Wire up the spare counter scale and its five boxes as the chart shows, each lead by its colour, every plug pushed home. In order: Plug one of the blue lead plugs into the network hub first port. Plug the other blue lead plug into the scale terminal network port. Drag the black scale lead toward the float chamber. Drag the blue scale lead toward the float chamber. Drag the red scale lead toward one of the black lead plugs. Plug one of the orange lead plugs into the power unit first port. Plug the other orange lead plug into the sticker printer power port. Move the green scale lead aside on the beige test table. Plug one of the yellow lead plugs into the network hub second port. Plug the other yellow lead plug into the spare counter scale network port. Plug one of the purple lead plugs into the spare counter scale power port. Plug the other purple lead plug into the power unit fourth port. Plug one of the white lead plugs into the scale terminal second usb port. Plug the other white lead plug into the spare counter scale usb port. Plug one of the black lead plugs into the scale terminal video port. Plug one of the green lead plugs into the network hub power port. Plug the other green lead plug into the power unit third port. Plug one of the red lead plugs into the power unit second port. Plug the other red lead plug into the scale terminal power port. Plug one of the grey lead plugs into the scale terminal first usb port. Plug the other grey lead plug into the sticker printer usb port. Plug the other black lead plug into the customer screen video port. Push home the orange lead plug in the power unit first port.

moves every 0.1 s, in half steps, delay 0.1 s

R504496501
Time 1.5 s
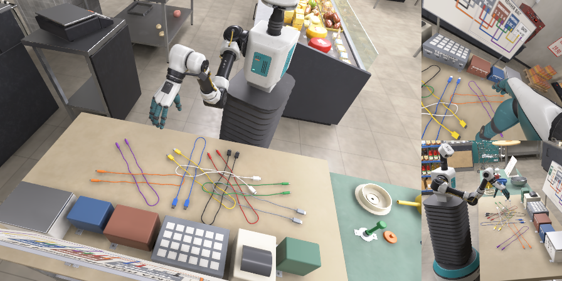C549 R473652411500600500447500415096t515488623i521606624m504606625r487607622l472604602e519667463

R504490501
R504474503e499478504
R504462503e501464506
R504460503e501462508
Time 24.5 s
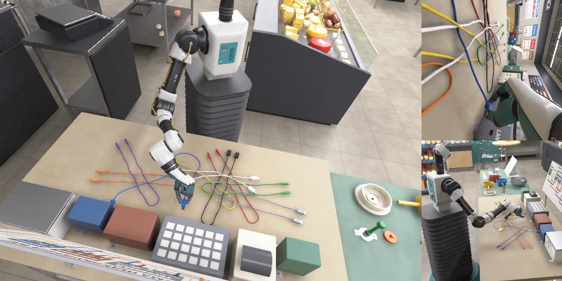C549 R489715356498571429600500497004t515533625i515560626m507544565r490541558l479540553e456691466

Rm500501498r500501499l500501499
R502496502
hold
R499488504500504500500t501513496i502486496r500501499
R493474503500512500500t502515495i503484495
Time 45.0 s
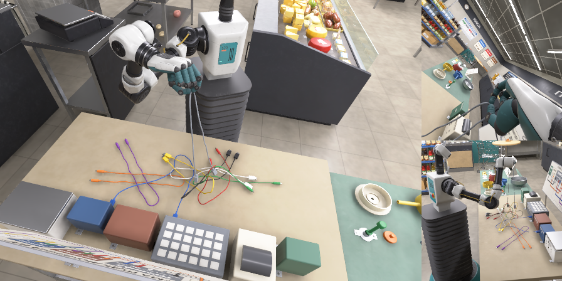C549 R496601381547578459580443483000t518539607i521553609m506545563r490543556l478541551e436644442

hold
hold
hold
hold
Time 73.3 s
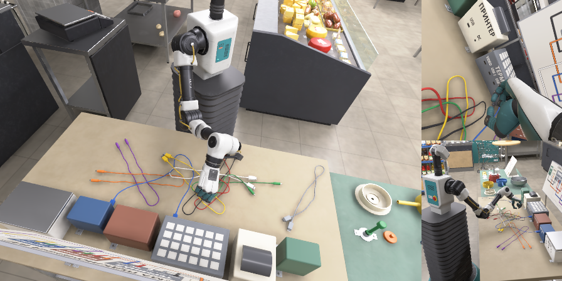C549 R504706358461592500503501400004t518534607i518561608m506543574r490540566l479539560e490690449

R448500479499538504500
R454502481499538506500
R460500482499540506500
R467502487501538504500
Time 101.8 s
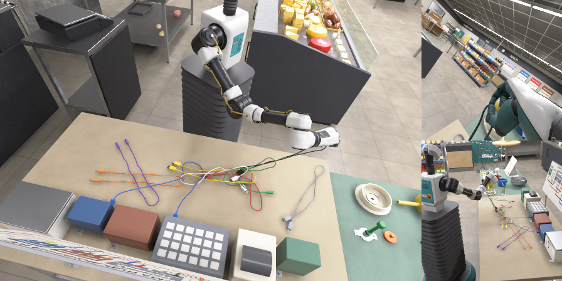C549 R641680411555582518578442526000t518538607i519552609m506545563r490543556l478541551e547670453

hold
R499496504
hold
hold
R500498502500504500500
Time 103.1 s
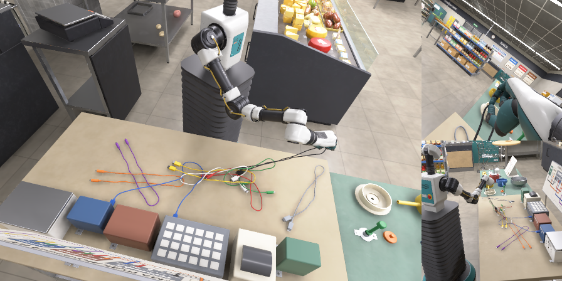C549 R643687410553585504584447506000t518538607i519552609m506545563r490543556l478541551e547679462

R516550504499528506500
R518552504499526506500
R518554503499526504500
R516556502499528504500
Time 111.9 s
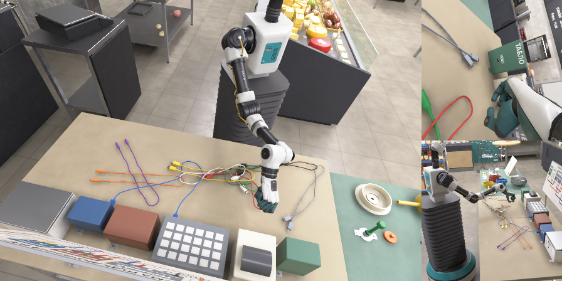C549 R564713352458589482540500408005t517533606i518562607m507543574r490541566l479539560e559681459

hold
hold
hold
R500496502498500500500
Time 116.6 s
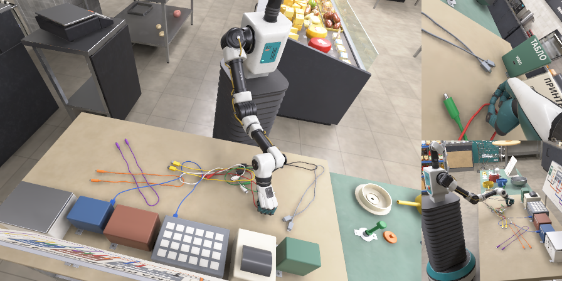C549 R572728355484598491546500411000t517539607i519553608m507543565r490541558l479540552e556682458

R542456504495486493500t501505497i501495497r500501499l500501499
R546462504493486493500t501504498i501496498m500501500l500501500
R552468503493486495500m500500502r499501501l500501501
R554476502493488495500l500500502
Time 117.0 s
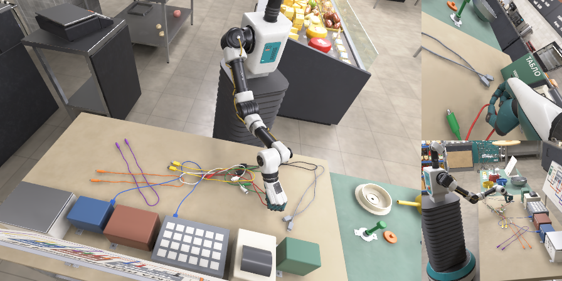C549 R583720355490598485555493417000t517539607i519553608m507544564r490542557l478541552e559681459

R557478500493488495500m500500502r500500502
R557482500493490495500
R559484500493490495500m500500501
R559486500491490493500
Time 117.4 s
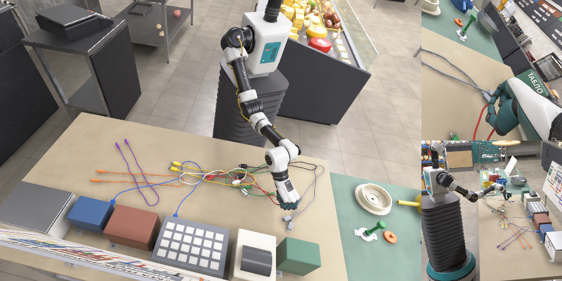C549 R593717354494598480561488421000t518539607i519553608m507544566r490542559l478541553e563679459

R559484500491490493500
R557484500491490493500l501500501
R557482500493490491500
R557482500493488489500m500500501
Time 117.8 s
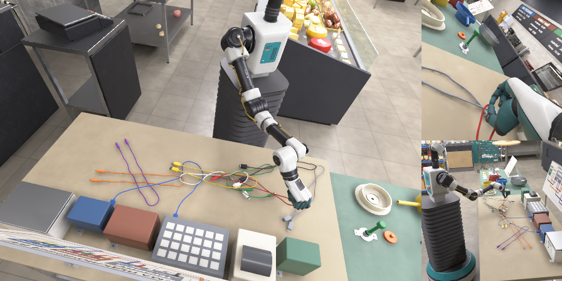C549 R605714353501596474565480427000t518539607i519553608m507544566r490542559l479541554e568677459

R555478498493488489500
R555478500493488489500
R555476500494488487500
R555474498494488487500
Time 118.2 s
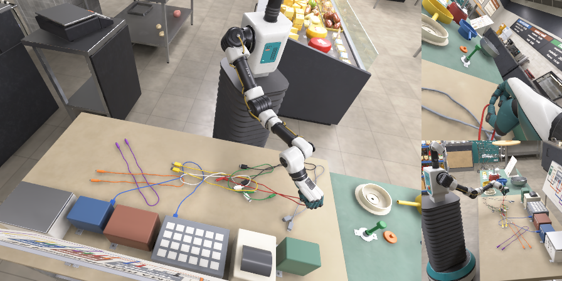C549 R618710352512595470570470435000t518539607i519553609m507544567r490542559l479541554e572672457

R555474498494488487500
R555472498496486487500
R551474499496488485500
R545476498496490487500t500504497
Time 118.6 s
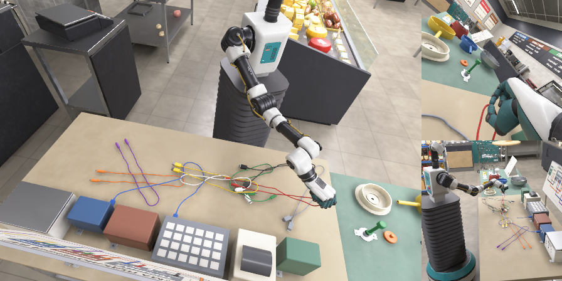C549 R628706351522592468572463442000t518539607i519553609m507544567r490542559l479541554e574668455

R534482501497492490500
hold
hold
hold
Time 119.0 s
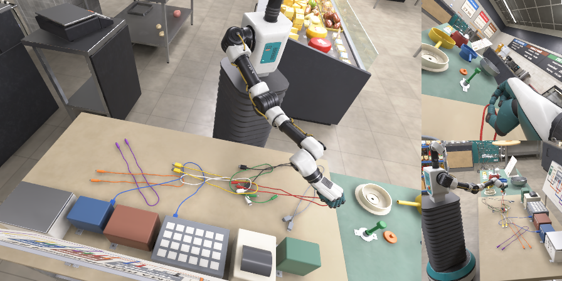C549 R634703350529590468572458445000t517538607i519552608m507544567r490542559l479541554e575663452

hold
hold
hold
hold
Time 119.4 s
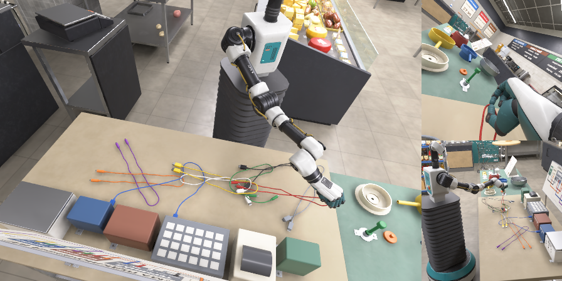C549 R634703350529590468572458445000t517538607i519552608m507544567r490542559l479541554e575663452

R512484502498498498500
R522470501499498496500
R532456502497500493500
R534454505497500493500
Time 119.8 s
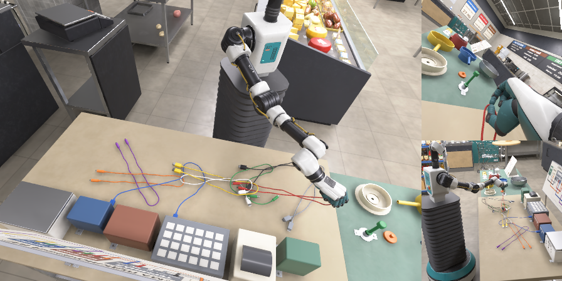C549 R637700350531589468572456446000t517538607i519552608m507544567r490542559l479541554e576661451

R536448503495498491500
R534446501497498492500
R534448503497500492500
R532444502497500493500
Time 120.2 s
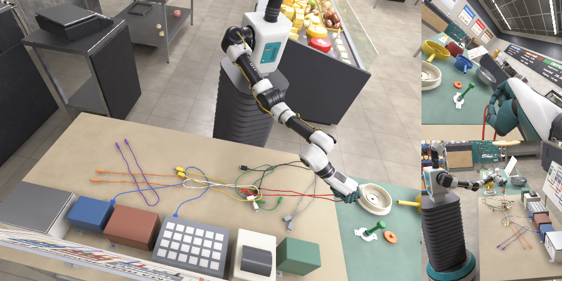C549 R644690349536587466569450448000t517538607i519552608m507544567r490542559l479541554e579657451

R530446502497498493500
R528442502497498493500
R524444503497500493500
R520440503497500495500
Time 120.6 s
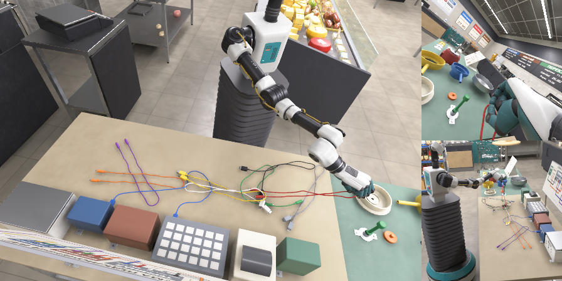C549 R651678349541584464567445450000t517538607i519552608m507544567r490542559l479541554e582651450

R516438502499498496500
R512436502499498496500
R506438503
R502438502500498498500
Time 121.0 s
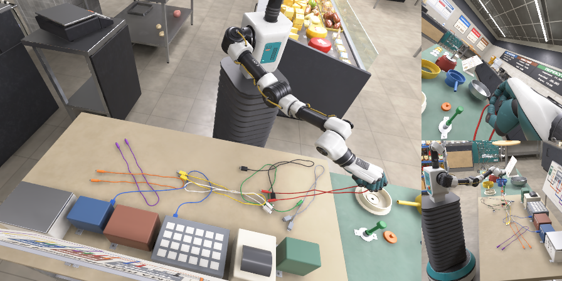C549 R653665349544582463566443451000t517538607i519552608m507544567r490542559l479541554e583647449

R498438502
R496436501500498498500
R493438503
R492438501502498498500
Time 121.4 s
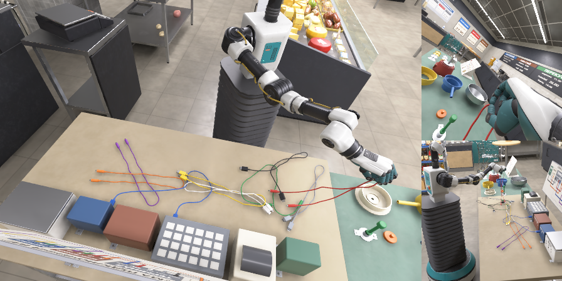C549 R653655348545582464566442451000t517538607i519552608m507544567r490542559l479541554e583643448

R492446501
R492452501
R495472503
R499484504
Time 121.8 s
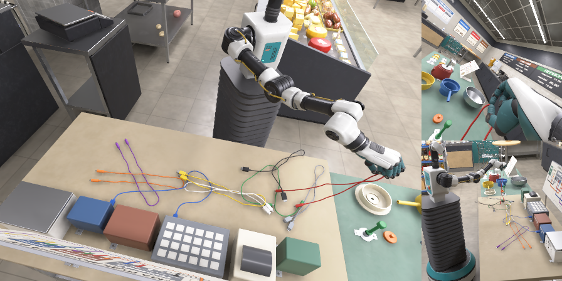C549 R651644348546582465566443451000t517538607i519552608m507544567r490542559l479541554e582638446

hold
hold
hold
hold
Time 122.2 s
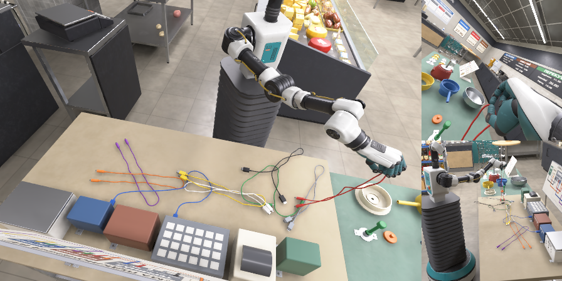C549 R651644348546582466566443451000t517538607i519552608m507544567r490542559l479541554e582637446

R501498506
hold
hold
hold
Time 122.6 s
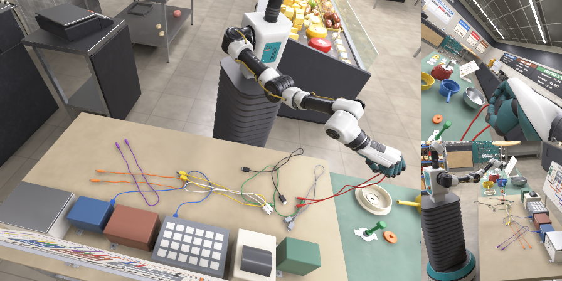C549 R651644348546582466566443451000t517538607i519552608m507544567r490542559l479541554e582638446

R499494504
R499478506
R495460507498504500500
R486438510496506499500
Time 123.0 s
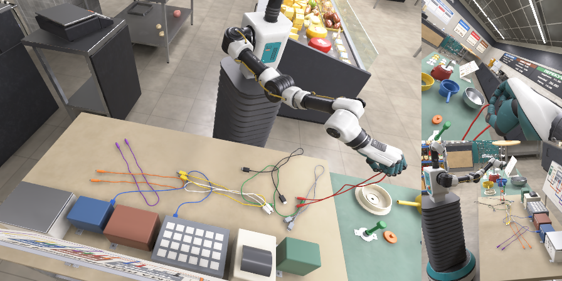C549 R651642348546582465566443451000t517538607i519552608m507544567r490542559l479541554e582638446

R476426515494506499500
R461420519494508499500
R450424523496508499500
R441428528496508499500
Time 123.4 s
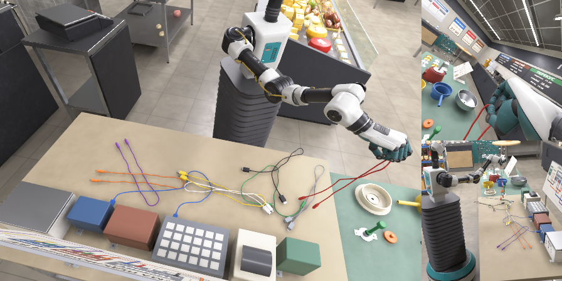C549 R645628351544580460563440450000t517538607i519552608m507544567r490542559l479541554e583639447

R435436529494508499500t501506497i501495497m500500499l500500499
R431444531494508499500m500500498r500500498l500500498
R427448530496508501500t501507496i501494496m500500497
R425450532496508501500t501508496r499501498l500501498
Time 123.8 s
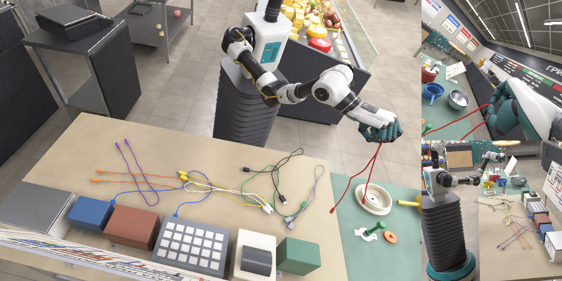C549 R631615356543578454559438449000t518538607i520552608m507544566r490542558l479541553e581644447

R423454533496508499500i501493496m500501498
R423458533494508499500r500501499
R425462534494510501500
R433470531494512501500
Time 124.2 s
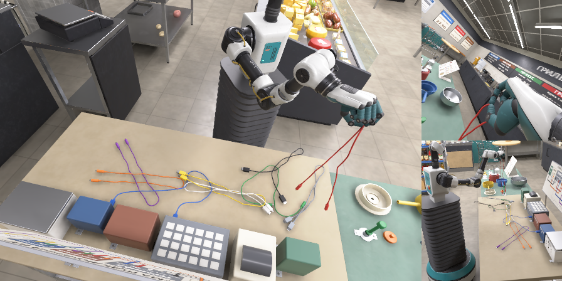C549 R612606363539576448555435447000t518539607i520552608m507545563r490543556l478542551e575649445

R444476526492514499500
R467484516494510499500
Rt500507496i500494496
Rm500500499
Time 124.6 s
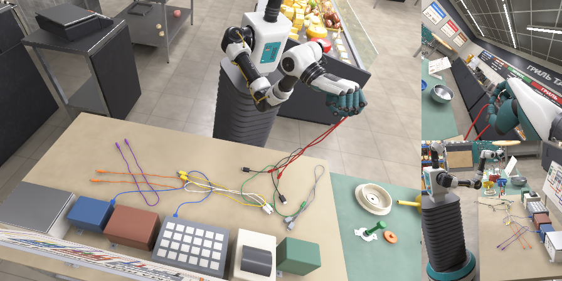C549 R604603366536573442551433446000t518539607i520552608m507545563r490543556l478542551e574651445

Rt500504498i500496498m500499500
Rm500499502r500499501l500499501
Rm500499503r500499502l501499502
hold
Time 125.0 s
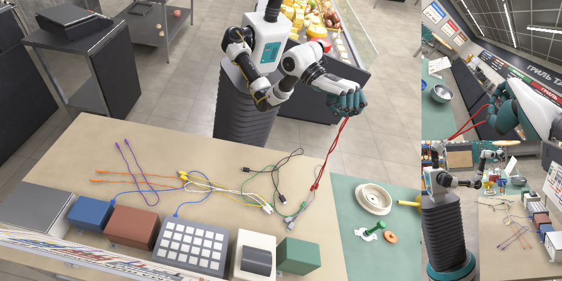C549 R604603366536574442551433446000t518538607i520552609m507544564r490542557l478541552e574651445

Rm500500502r500500502
R502494502l500500501
hold
R501496504
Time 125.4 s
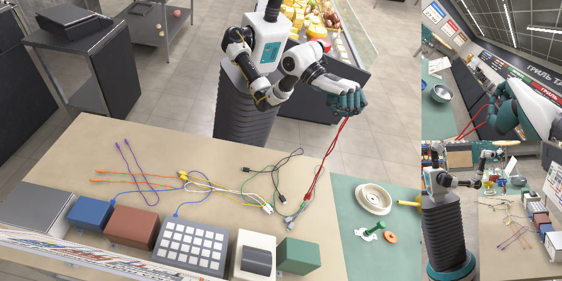C549 R604603366536574442551433446000t518538607i520552609m507544566r490542559l479541553e574651445

hold
hold
hold
hold
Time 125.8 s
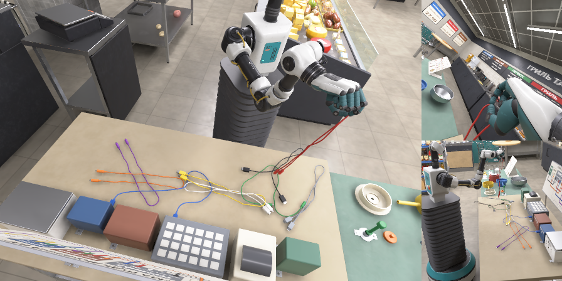C549 R604603366536574442551433446000t518538607i520552609m507544567r490542559l478541554e574651445

B500500499
B499502493
B497504482
B495507469
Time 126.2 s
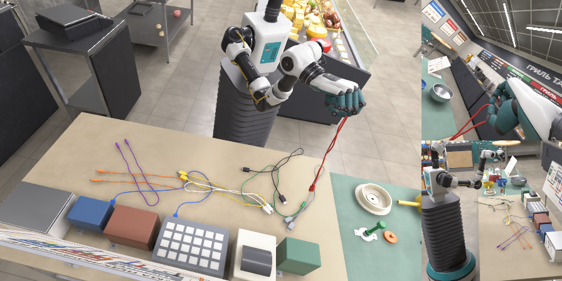C549 R602603366535574442550433445000t518538607i520552609m507544567r490542559l478541554e573651446

B493510457
B492512446
B490514437
B489516430
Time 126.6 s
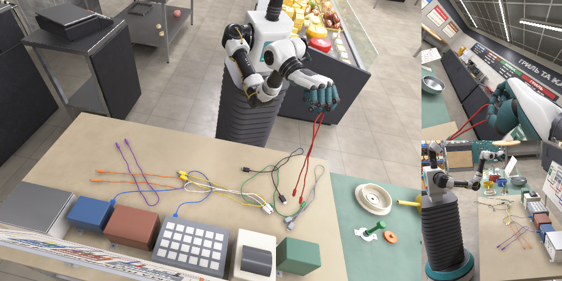C549 R583602369527573438543433439000t518538607i520552609m507544567r490542559l478541554e566651450

B489517424
B489518421
B488518421
B488518421
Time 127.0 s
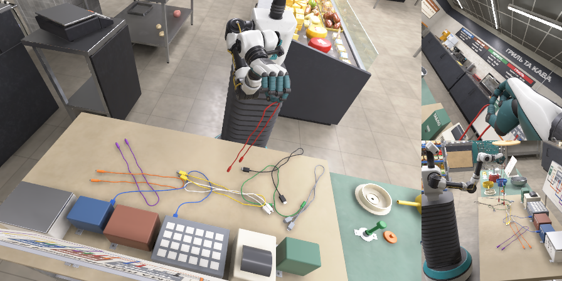C549 R548603380511574433526433430000t518538607i520552609m507544567r490542559l478541554e550651465

B489517424
B490516429
B490514438
B492512447
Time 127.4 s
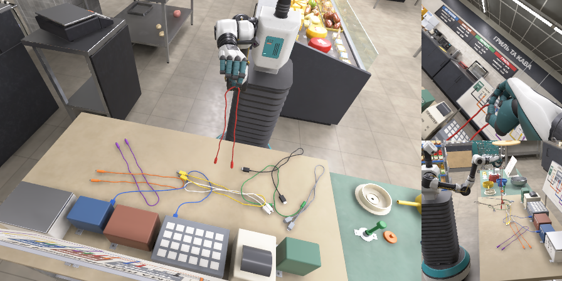C549 R524603394498573432513433427000t518538607i520552609m507544567r490542559l478541554e543651475

B493510456
B495507468
B497504481
hold
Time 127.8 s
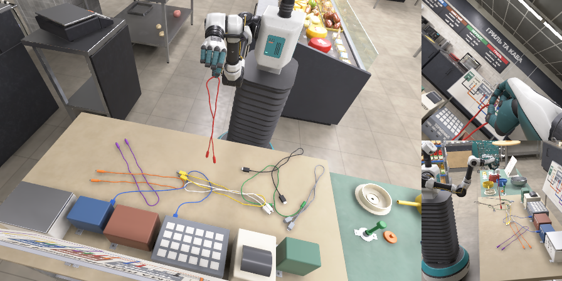C549 R511603405490573433504433426000t518538607i520552609m507544567r490542559l478541554e539651485

hold
hold
hold
hold
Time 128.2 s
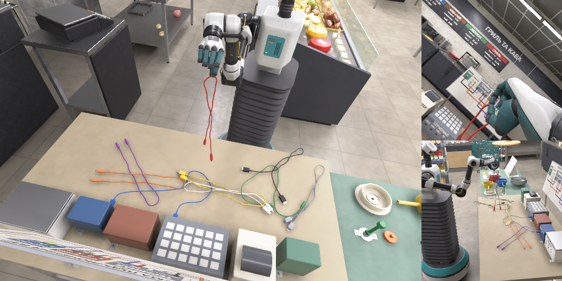C549 R510603405490574433504433426000t518538607i520552609m507544567r490542559l478541554e538651485

hold
hold
hold
hold
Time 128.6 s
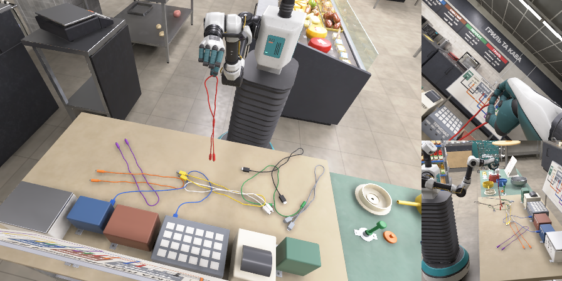C549 R510603405490574433504433426000t518538607i520552609m507544567r490542559l478541554e539651485

R486498510500504502500
R469500520498506502500
R451500529498508502500
R443500532498506502500
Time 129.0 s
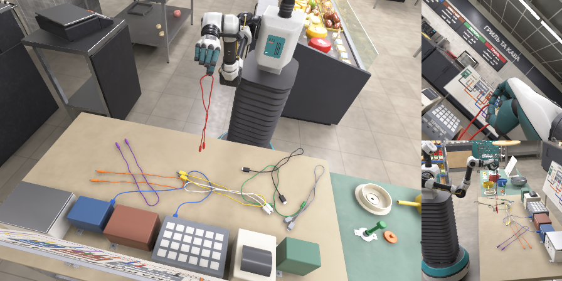C549 R506603408487573433502432426000t518538607i520552609m507544567r490542559l478541554e536652486

R438500536498506502500
R436502535500506502500
R436500537
R438500538500504502500
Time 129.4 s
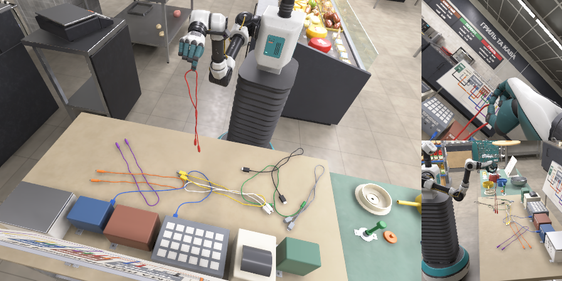C549 R492604415483572433500432427000t518538607i520552609m507544567r490542559l478541554e525655491

R438502536498504502500
R438502536498504500500
R438500536498504500500
R436500537500504502500
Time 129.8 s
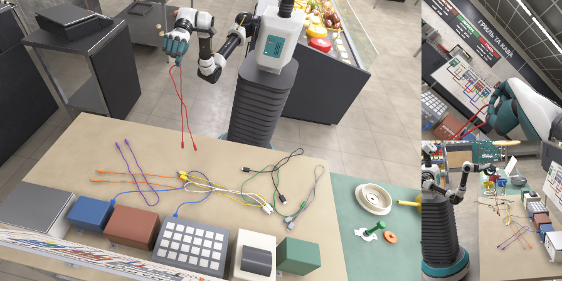C549 R477605423481571433498431428000t518538607i520552609m507544567r490542559l478541554e509657502

R436502535500504502500
R436502535498504502500
R438500536498504502500
R438500536500506502500
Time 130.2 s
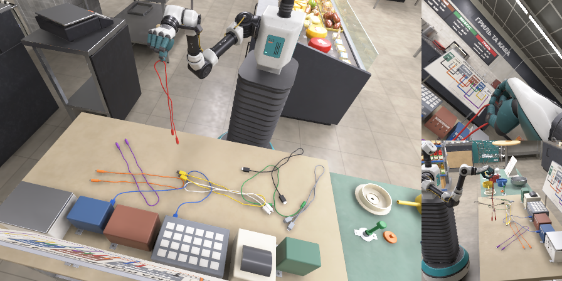C549 R464606429479571433497430428000t518538607i520552609m507544567r490542559l478541554e500657510

R438500536500506502500
R438500536498506500500
R438500536498506502500
R443500532498506502500
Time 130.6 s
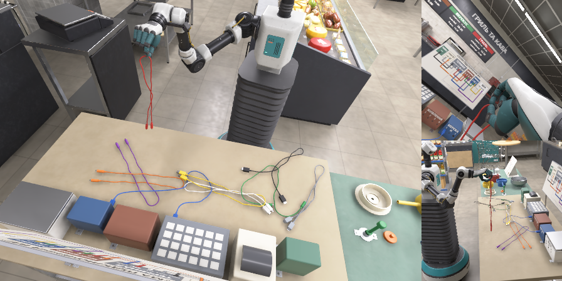C549 R451607437475570433494430429000t518538607i520552609m507544567r490542559l478541554e491655521

R460500525498506502500
R475498517498506502500
R491496509500504502500
hold
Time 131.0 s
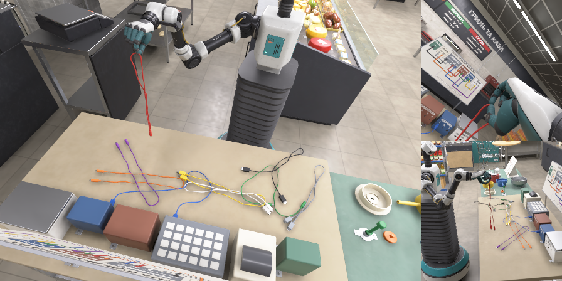C549 R442607442472569433492429430000t518538607i520552609m507544567r490542559l478541554e486654529

hold
hold
hold
hold
